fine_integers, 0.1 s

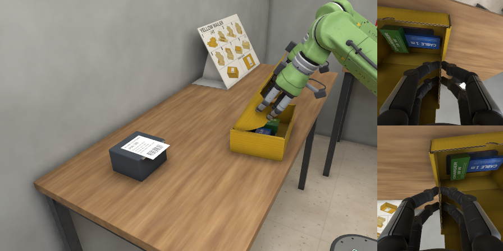R 498 -106 150, 51 3 -86, -1 100 3, 0, tips 18 -7 145, 18 6 146, -18 7 146, -18 -6 146. L 484 105 150, 52 3 -86, -12 99 -3, 0, tips 18 7 146, 18 -6 146, -18 -7 146, -18 6 146. Base. Camera 308 828 512, 44 -76 -48, -88 -48 -5
49820,-10641,14969,29,26009,393,0,1832,-702,14549,1842,562,14569,-1842,699,14626,-1842,-566,14560,48363,10456,14984,-1691,25927,13,0,1834,683,14566,1842,-573,14579,-1842,-682,14627,-1842,583,14601,0,0,0

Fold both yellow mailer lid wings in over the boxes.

48720,-10704,13255,48,24239,571,0,1840,1226,13449,1842,-2303,12782,-1842,-2343,12714,-1842,2284,12767,47360,10414,13373,-1591,24137,-44,0,1842,-1356,13360,1842,2317,12694,-1842,2325,12694,-1842,-2341,12726,1,7,2
